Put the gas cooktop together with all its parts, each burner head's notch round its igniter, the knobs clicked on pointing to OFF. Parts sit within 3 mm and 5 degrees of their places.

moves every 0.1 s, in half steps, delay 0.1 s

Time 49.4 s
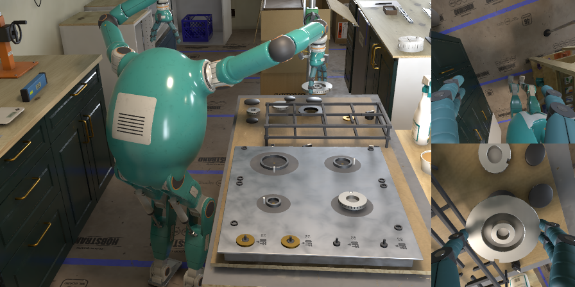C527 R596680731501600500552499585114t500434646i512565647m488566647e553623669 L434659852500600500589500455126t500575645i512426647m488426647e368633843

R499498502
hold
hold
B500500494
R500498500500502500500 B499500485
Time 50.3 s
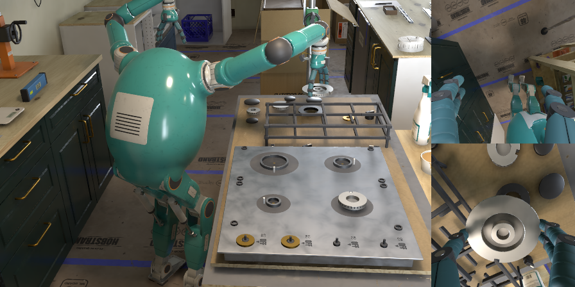C527 R596680716501600500560499580114t500434646i512565647m488566647e546623657 L445659852500600500585500447126t500575645i512426647m488426647e381633850

B498501438
B498500432
B498500427
B498501424
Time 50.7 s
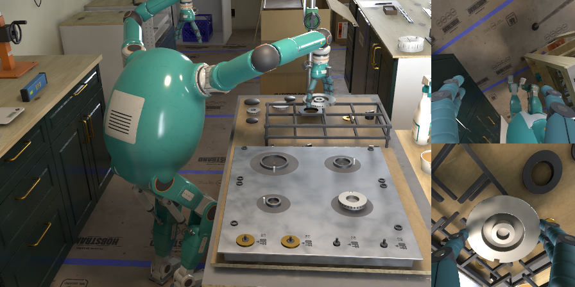C527 R590680685501600500574499567114t500434646i512565647m488566647e529623636 L469659847500600500573500432126t500575645i512426647m488426647e407633858

B498501421
B498501421
B498501422
B498501426
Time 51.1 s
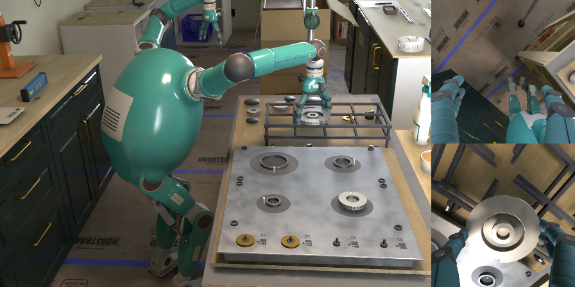C527 R576680649501600500588499547114t500434646i512565647m488566647e504623616 L496659836500600500555500416126t500575645i512426647m488426647e439633861

B499501429
B499501435
B499500441
B498500449
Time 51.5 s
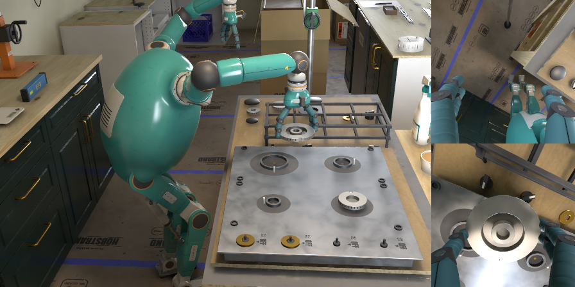C527 R556680622501600500596499528114t500434646i512565647m488566647e480623604 L518659821500600500536500407126t500575645i512426647m488426647e465633858

B499500459
B499500468
B499500478
B500500489
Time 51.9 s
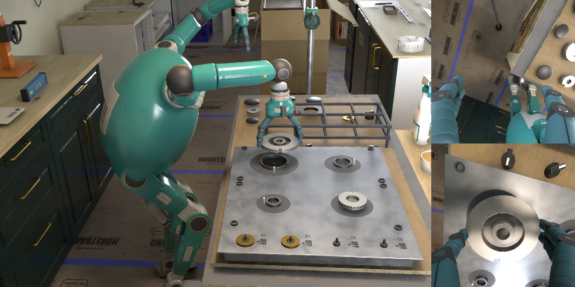C527 R543680608501600500599499516114t500434646i512565647m488566647e467623600 L528659810500600500525500403126t500575645i512426647m488426647e478633854

hold
hold
hold
hold
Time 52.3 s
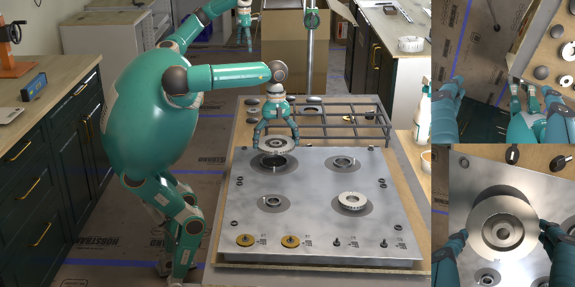C527 R542680607501600499599499515114t500434646i512565647m488566647e467623600 L529659809500600500524500403126t500575645i512426647m488426647e479633854

R498502499
R496516503502502501500
R494532504
R494540504502502501500
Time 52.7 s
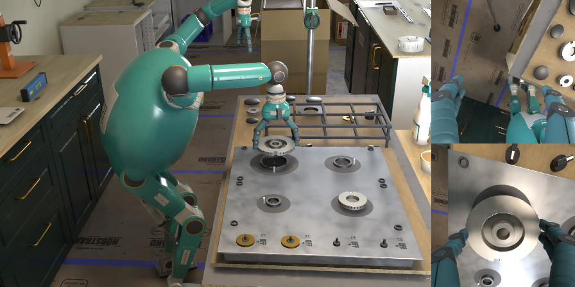C527 R541683607500600500599500514114t500434646i512565647m488566647e467623600 L529659809500600500524500403126t500575645i512426647m488426647e479633854

R494540504502502501500
R496534503
R497526501
R500520500
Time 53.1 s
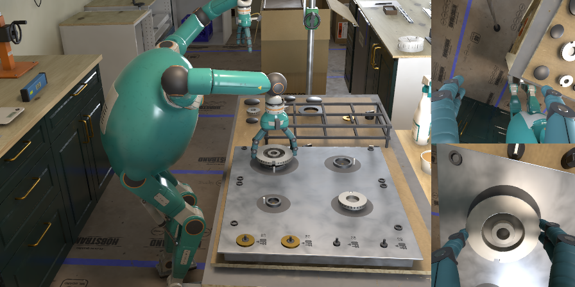C527 R540691608500600501599500513114t500434646i512565647m488566647e467623600 L529659809500600500524500403126t500575645i512426647m488426647e479633854

R500516500
R500508500t500523503i500480503
hold
hold
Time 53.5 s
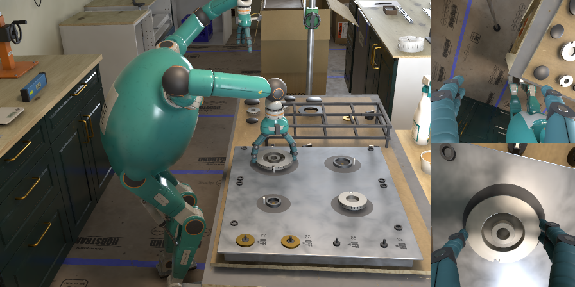C527 R540694608500600501599500513115t500434646i512564647m488566647e467623600 L529659809500600500524500403126t500575645i512426647m488426647e479633854

R500500500t500512502i500490502m500489502
Rt500501500i500501500m500501500
R500498500t500499500i500502500m500502500
R500494500t500498500i500503500m500503500
R500486500t500497500i500503500m500503500
R499476502t500494500i500506500m500505500
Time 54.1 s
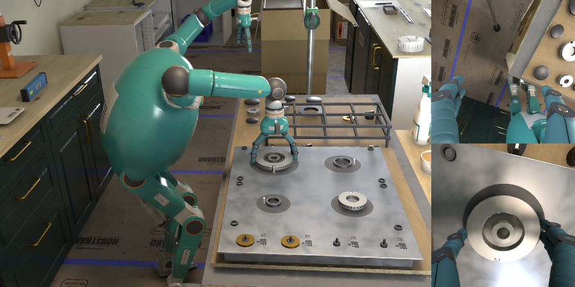C527 R540693608500600501599500513122t500430646i512568647m488569647e467623600 L529659809500600500524500403126t500575645i512426647m488426647e479633854

R499464511
R499458517
R499466522i500501500m500501500
R499480522
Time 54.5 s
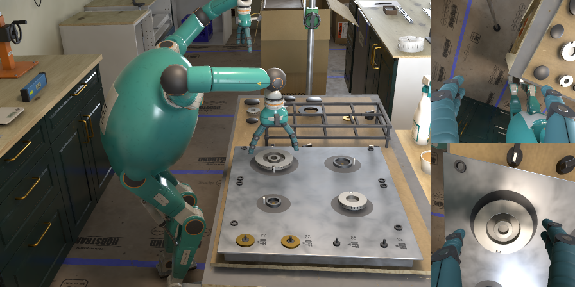C527 R540685611500600501599500513126t500425646i512574647m488574646e466622600 L529659809500600500524500403126t500575645i512426647m488426647e479633854

R500492513
R500498504
hold
hold
R503498521t500508500i500492500m500491500
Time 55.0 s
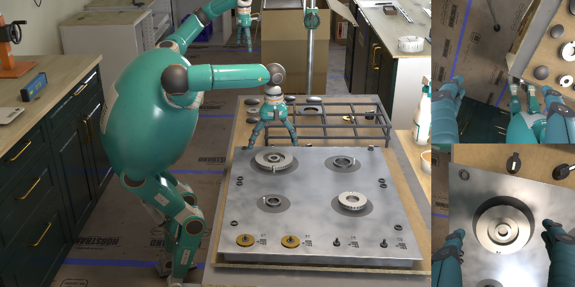C527 R540684613500600501599500513126t500425646i512574647m488574646e466622600 L529659809500600500524500403126t500575645i512426647m488426647e479633854

R506496545500498500500t500512500i500488500m500487500
R510496573500494500500i500489500m500488500e528512493
R513494594500494500500t500508499i500490499m500489499
R515492606500494500500t500506500i500489500m500488500
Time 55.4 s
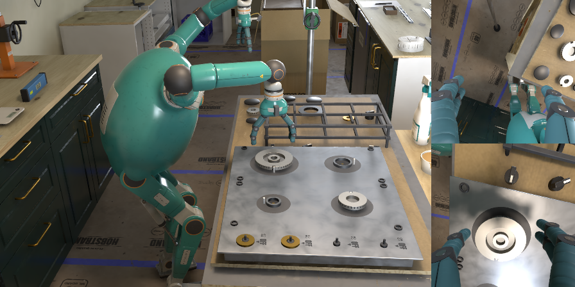C527 R542683625500600501599500516107t500437646i512561647m488561647e473624599 L529659809500600500524500403126t500575645i512426647m488426647e479633854

R511494609500492500500t500506500i500489500m500488500
R508496612500492500500t500506500i500488500m500487500
R504498610502494501500t500507499i500489500m500489500
R502500609503494499500t500508499i500495500m500495500
